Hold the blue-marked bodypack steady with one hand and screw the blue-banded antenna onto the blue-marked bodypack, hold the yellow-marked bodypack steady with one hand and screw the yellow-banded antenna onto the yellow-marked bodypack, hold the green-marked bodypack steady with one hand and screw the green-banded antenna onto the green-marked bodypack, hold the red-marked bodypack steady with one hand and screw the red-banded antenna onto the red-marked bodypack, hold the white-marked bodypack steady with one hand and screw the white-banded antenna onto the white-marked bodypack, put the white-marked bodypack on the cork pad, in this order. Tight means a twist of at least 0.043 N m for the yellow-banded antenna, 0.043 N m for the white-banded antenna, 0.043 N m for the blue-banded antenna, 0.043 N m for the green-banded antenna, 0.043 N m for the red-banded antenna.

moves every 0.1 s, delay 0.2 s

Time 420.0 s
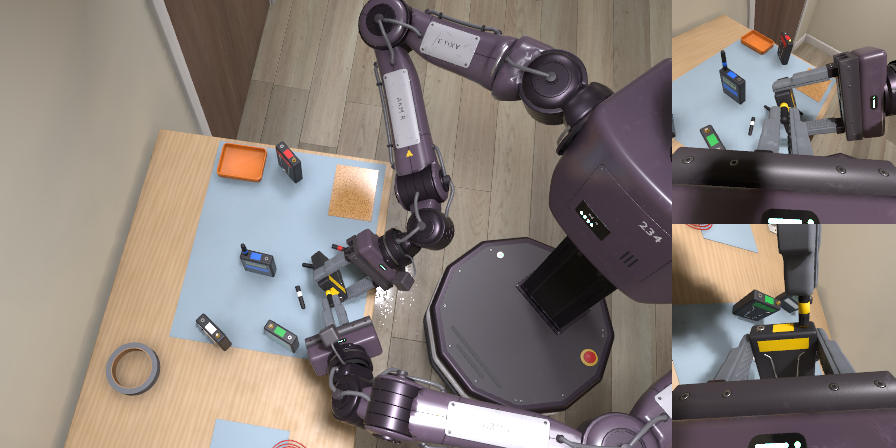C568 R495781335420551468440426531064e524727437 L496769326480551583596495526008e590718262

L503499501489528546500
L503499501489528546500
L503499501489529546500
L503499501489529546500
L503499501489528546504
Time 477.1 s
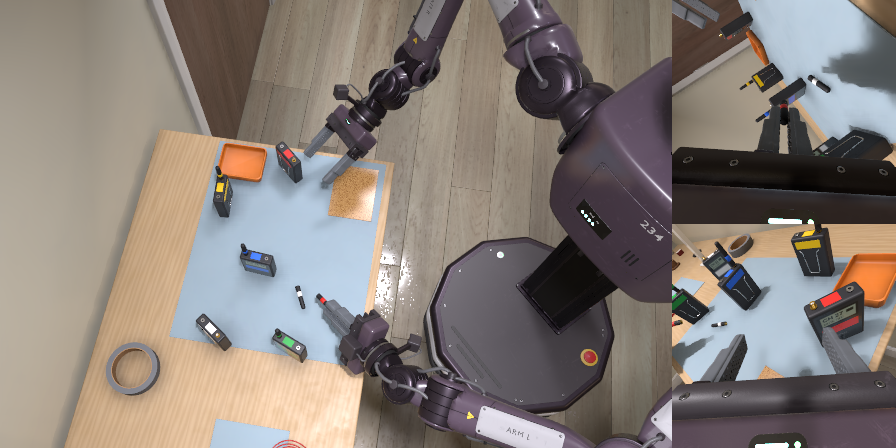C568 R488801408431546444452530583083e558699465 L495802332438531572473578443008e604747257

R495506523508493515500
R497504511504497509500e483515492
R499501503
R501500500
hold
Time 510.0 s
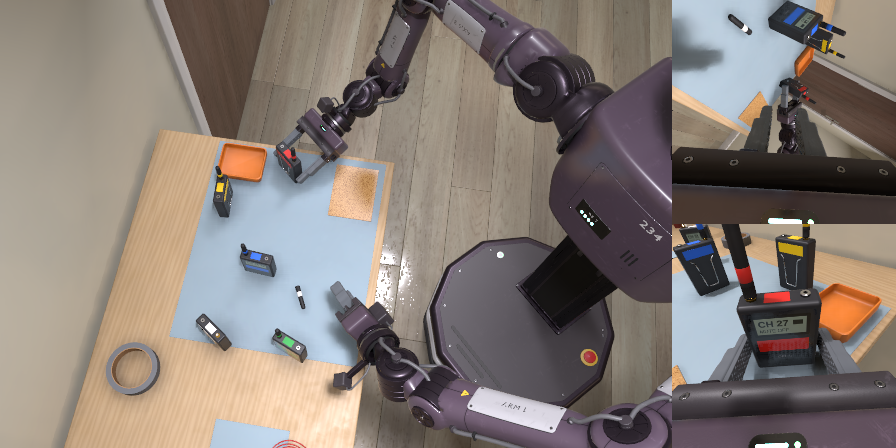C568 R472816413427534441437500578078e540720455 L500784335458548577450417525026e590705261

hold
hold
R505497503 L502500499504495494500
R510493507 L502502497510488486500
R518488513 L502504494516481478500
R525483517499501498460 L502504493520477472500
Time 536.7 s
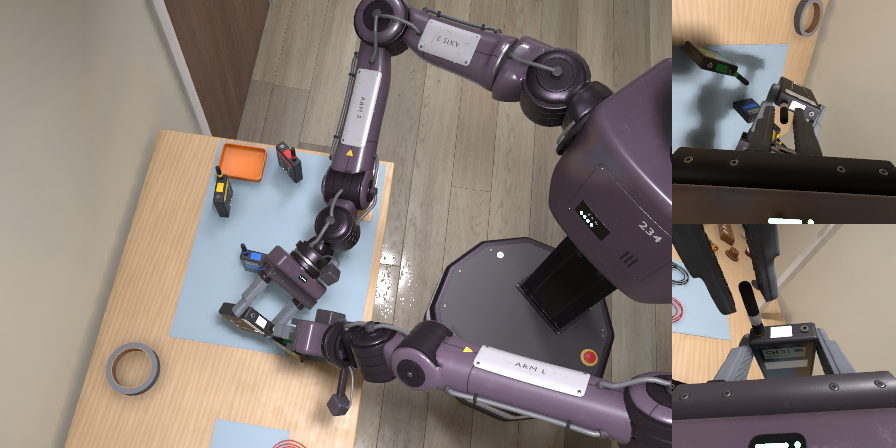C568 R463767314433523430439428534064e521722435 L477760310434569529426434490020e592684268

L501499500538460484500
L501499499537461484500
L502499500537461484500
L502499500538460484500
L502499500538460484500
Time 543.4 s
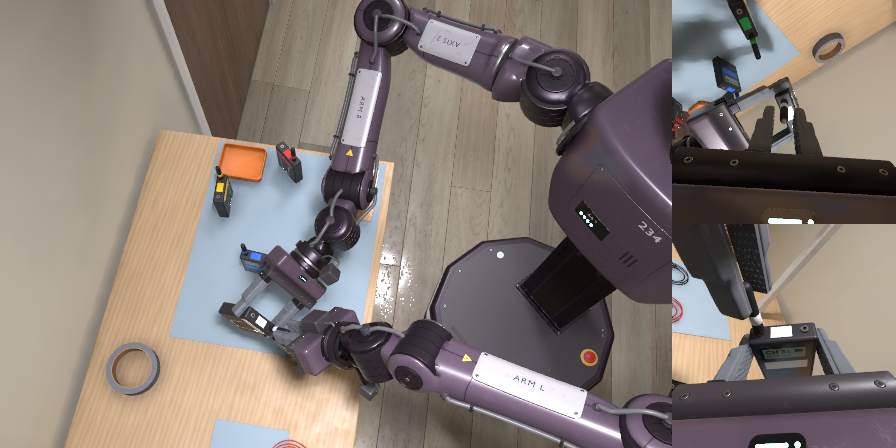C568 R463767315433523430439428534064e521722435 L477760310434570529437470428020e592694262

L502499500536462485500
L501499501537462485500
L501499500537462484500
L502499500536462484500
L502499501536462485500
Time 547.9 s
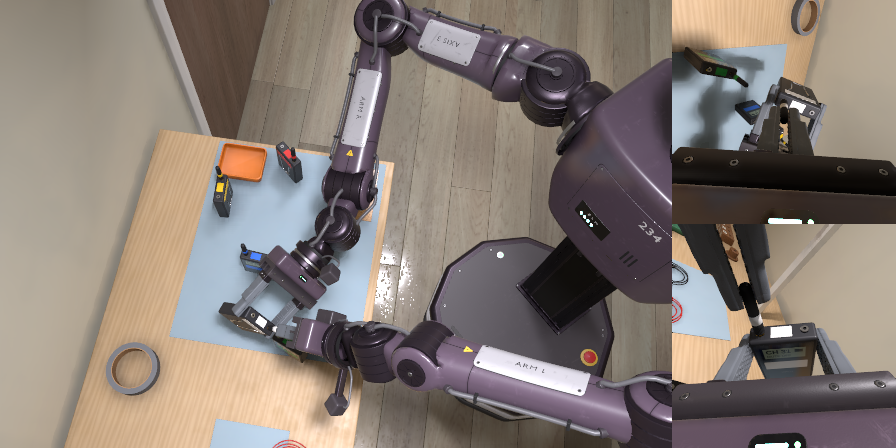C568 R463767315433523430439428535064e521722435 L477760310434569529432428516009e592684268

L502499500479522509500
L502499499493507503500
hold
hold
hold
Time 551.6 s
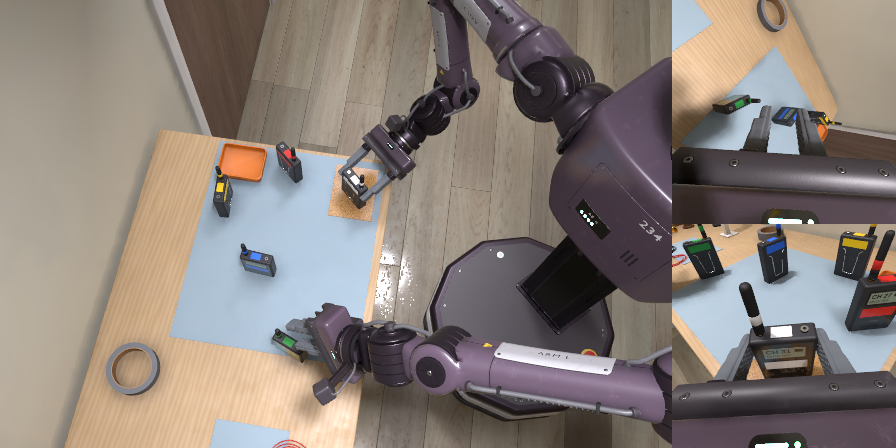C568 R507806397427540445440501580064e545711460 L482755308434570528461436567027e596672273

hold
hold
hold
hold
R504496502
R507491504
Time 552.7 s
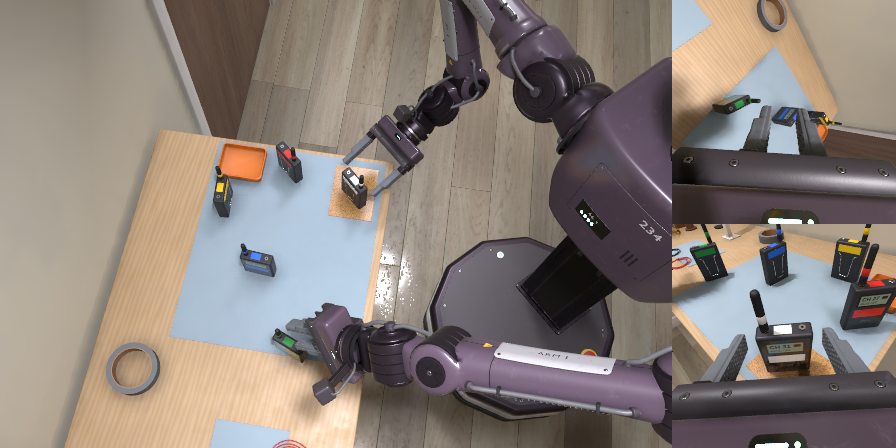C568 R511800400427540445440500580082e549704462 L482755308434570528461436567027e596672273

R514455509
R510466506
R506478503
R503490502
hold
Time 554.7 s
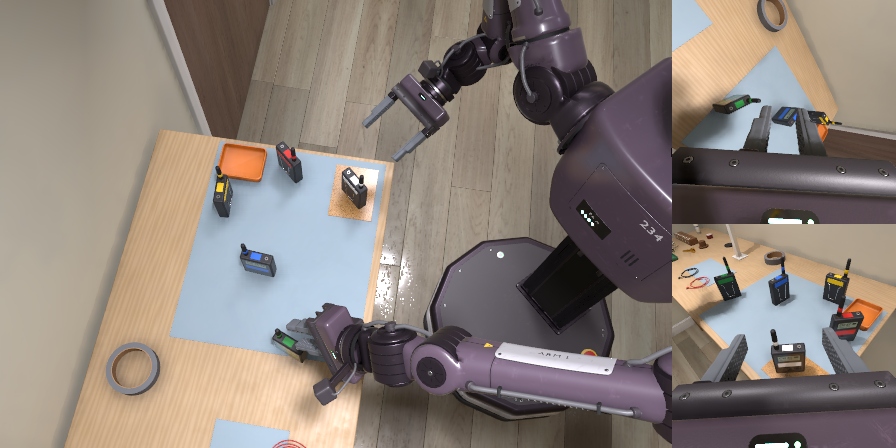C568 R520776407427540445440501580082e563676458 L482755308434570528461436567027e596673273

done
